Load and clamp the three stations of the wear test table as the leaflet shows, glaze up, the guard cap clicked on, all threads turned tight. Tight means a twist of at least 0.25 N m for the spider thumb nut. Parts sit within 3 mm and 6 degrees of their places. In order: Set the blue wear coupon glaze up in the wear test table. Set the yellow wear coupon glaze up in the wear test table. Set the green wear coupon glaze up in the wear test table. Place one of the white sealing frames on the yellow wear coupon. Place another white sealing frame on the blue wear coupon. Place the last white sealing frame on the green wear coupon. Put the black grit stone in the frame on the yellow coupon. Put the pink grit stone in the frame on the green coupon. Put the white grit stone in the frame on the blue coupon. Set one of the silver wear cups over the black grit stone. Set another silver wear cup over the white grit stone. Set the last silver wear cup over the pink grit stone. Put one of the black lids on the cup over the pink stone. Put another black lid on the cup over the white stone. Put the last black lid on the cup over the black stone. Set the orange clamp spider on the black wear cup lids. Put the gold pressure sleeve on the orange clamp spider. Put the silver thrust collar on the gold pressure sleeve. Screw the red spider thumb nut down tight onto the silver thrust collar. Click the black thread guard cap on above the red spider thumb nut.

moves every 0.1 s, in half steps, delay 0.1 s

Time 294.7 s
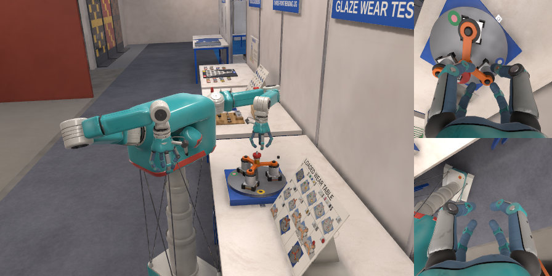C523 R456643523500600500408500460038t500474623i526500623m500526623r475500623e385604514 L559674633499600501493499600040t500526623i527500623m500473623r473500623e580627701

L538526576502418498500t500499500i499500500m500501500r502500500
L537526572500418498500t500495498i492500497m500508497r507500497
L534526570500418498500t500499500i499500500m500502500r502500500
L534526566500418498500t500495498i491500497m500508497r508500497
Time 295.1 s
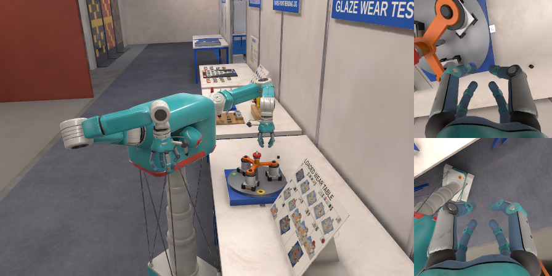C523 R456643522500600500408500460038t500474623i526500623m500526623r475500623e385604514 L568680650500600501435499576032t500522622i522500623m500477622r477500622e573622721

L534526566500418498500t500488495i483500492m500516493r516500493
L534528566500418498500t500499500i498500500m500502500r501500500
L533530564500418498500t500506503i508500504m500493504r493500504
L531530565500418500500i512500505m500489505
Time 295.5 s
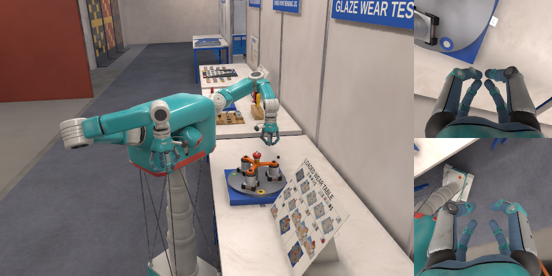C523 R456643522500600500408500460038t500474623i526500623m500526623r475500623e385604514 L576686664500600501403500524012t500514619i510500618m500489618r488500618e563616733

L533532564500416500500
L534536566500418498500
L534540566500418498500
L534544568500418498500
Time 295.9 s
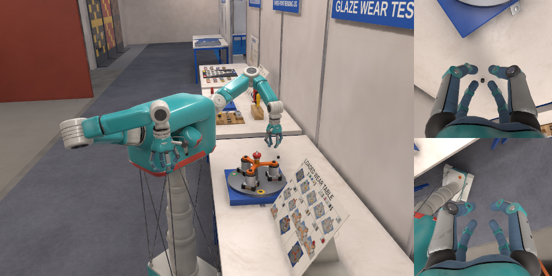C523 R456643522500600500408500460038t500474623i526500623m500526623r475500623e385604514 L583694678499600500407500462030t500522623i522500623m500478623r478500623e557611738

L534548570500418498500
L534554568500424498500
L530556561500434500500
L523548546500450500500
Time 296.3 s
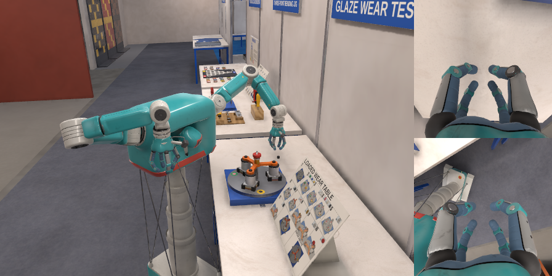C523 R456643522500600500408500460038t500474623i526500623m500526623r475500623e385604514 L591705693500600500446500416031t500522623i522500623m500478623r478500623e555610740

L515536531500468500500
L506518515502484498500
L501504504
L500496500500500500500
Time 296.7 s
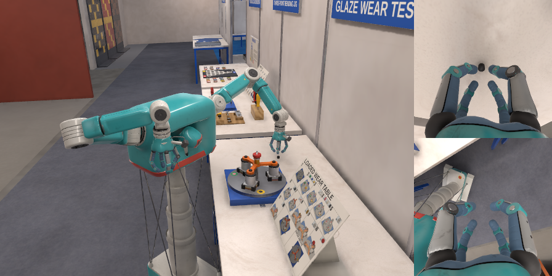C523 R456643522500600500408500460038t500474623i526500623m500526623r475500623e385604514 L595714700500600500470500405031t500522623i522500623m500478623r478500623e556613740

hold
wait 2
L498498500
hold
L500500500
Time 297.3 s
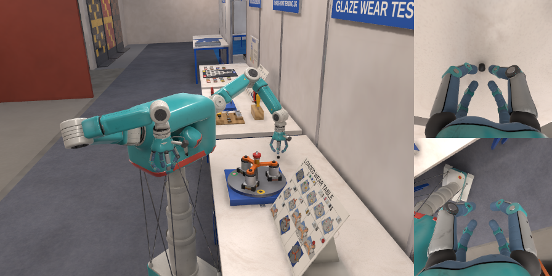C523 R456643522500600500408500460038t500474623i526500623m500526623r475500623e385604514 L595714700500600500470500405031t500522623i522500623m500478623r478500623e556613740

L500498498
hold
hold
hold
